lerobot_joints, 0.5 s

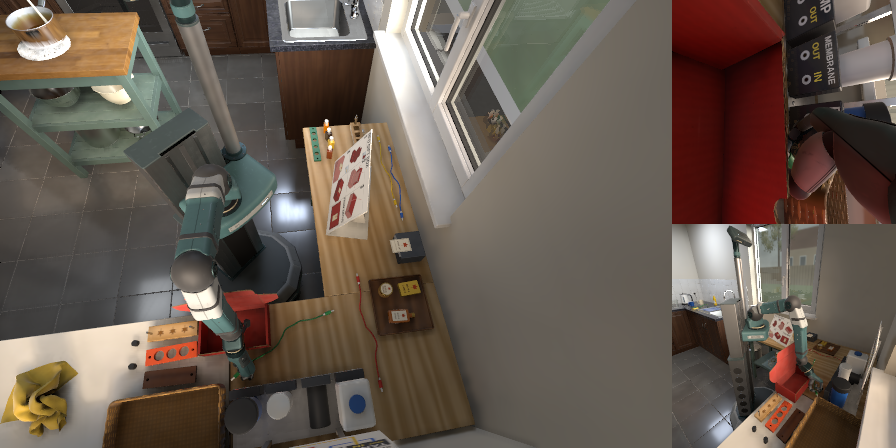R joints 43 66 106 -33 -47, 444 -375 778, -15 -46 -88, 99 -12 -10, 0, tips 18 37 105, 20 55 107, 7 45 63. Torso joints 736. Base. Camera 661 -209 2037, -23 38 -89, 78 62 6
{"j1.pos": 42.9, "j2.pos": 65.7, "j3.pos": 106.3, "j4.pos": -32.6, "j5.pos": -46.6, "grip.pos": 0, "thumb_x.pos": 18.2, "thumb_y.pos": 37.1, "thumb_z.pos": 105.3, "index_x.pos": 19.9, "index_y.pos": 54.5, "index_z.pos": 107.2, "middle_x.pos": 6.6, "middle_y.pos": 45.1, "middle_z.pos": 63.1, "t1.pos": 736.2, "forward.pos": 0.0, "left.pos": 0.0, "turn_left.pos": 0.0}

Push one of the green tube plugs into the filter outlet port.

{"j1.pos": 43.4, "j2.pos": 69.9, "j3.pos": 105.1, "j4.pos": -39.1, "j5.pos": -39.0, "grip.pos": 2, "thumb_x.pos": 18.1, "thumb_y.pos": 32.1, "thumb_z.pos": 106.8, "index_x.pos": 18.8, "index_y.pos": 61.0, "index_z.pos": 106.9, "middle_x.pos": 6.6, "middle_y.pos": 44.0, "middle_z.pos": 70.3, "t1.pos": 736.1, "forward.pos": 0.0, "left.pos": 0.0, "turn_left.pos": 0.0}
